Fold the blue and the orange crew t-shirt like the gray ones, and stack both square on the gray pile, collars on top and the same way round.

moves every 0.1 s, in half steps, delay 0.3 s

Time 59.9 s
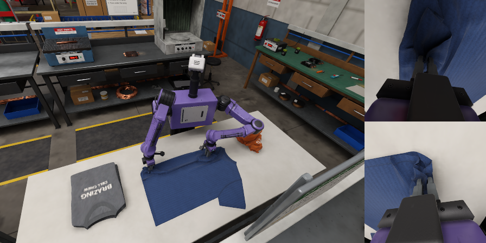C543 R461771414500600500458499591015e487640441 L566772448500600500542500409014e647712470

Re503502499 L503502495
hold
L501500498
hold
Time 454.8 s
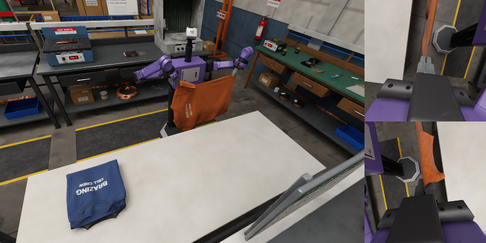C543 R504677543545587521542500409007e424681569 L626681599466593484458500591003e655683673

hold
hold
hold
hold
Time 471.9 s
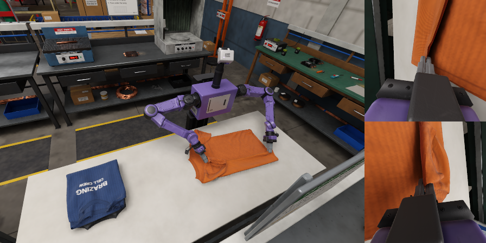C543 R562768430556569454524433430007e457697479 L692769458499569428477570568003e705707577

R499500502
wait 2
R500500500500500500507 L500498500500498500511
R500500500500500500515 L500498500498498499519
R500498500 L500496500
R500498500500500500508 L500496500500500500508
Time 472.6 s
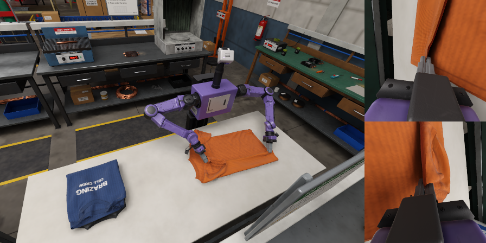C543 R562768430556569453524433430007e457697479 L692769458499569428477570568003e705707577

R500496500 L500496500
hold
L500498500
R500498500
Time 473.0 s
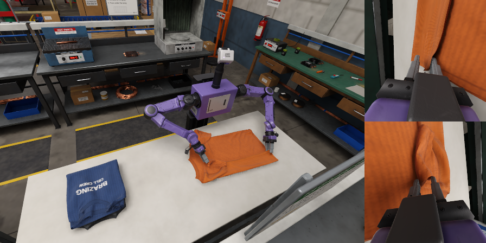C543 R562768430556569453524433430030e457697479 L692769458500569427477571567030e705706577

R497494501505502503500 L500492507503500502500
R493488503511504509500 L499486513509502505500
R486482508520508517500 L497478524518502509500
R483476513529510522503 L496472530525504513503
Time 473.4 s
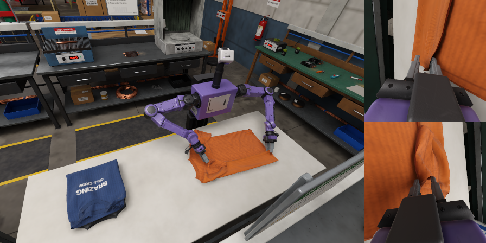C543 R562767430556569453524433430030e457697479 L692769458499569428477570567030e705706577

R482472517534508525500 L495468535533502511500
R483470520538506526500 L494466536539500510500
R485468521539504524500 L493466535544496505500
R488468521540502522503 L494470534545494504503e504510470
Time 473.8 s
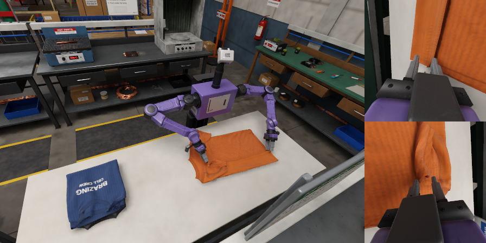C543 R560765430548578459526443422033e457696479 L692765461495575434475563574033e705704578

R491472518535502519500 L497474528539494501500
R493478515528502515500 L498480522532494501500
R497486510520500510500 L499486513521496501500
R497492505 L500492507512498500500
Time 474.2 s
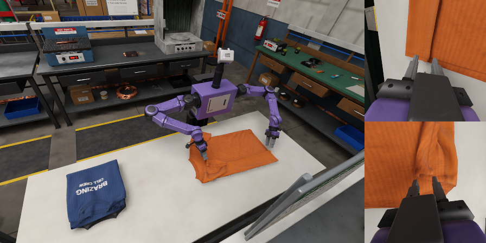C543 R557760433536590474530463412036e459697476 L691760467494587452471545585036e706703576

hold
hold
L500500500
hold
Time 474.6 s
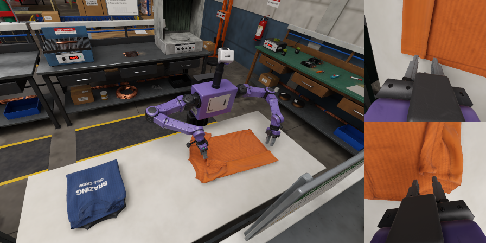C543 R556758435531594484531474409036e461697473 L691758469494592462470535589036e706704573

R501500498500502500497
R503500495502504504500 L500500500503500499500
R507500488506508509495 L499500502505500499500
R515502476512514514500e540522449 L500500504508498498500
R521502469516518519495e555530433 L500500504511498497500
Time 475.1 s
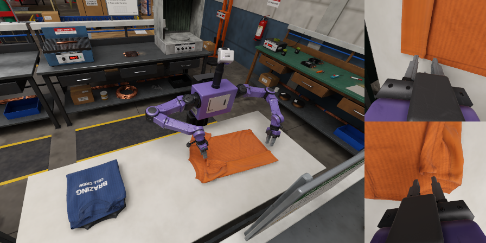C543 R556758435531594484531475408033e461697472 L691758469494593463470534589036e706704573

R530504462520522524500 L499502509513498498500
R536506461521524527495 L500502512515498498503
R538506460521524527500 L499502513515498498500
R541508459521524527494 L499502513515498498500
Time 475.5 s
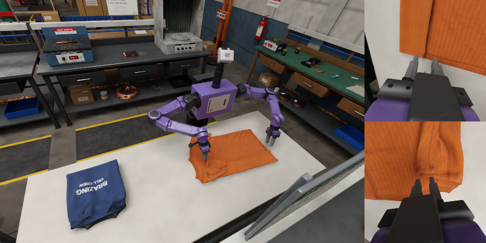C543 R559758431523597489526483405023e465699466 L691758470496594466469531590036e706705571

R544510459520524524500 L500502516515498498500
R549514457520524521495 L499502518518498497500
R556524454519526514500e593516451 L498504522521498496500
R563536454520526510495e593522458 L497506524524498498500
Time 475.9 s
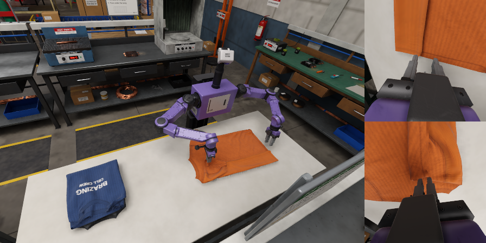C543 R564759425508600498515497401012e478703454 L690759472497597474469524592039e707705569

R558550463517524503500e579528471 L496508526527498498500
R548560475513520501500e560530483 L498508527529498499500
R530562490e537530492 L497508524527500498500
R516556500 L497506520520500498500
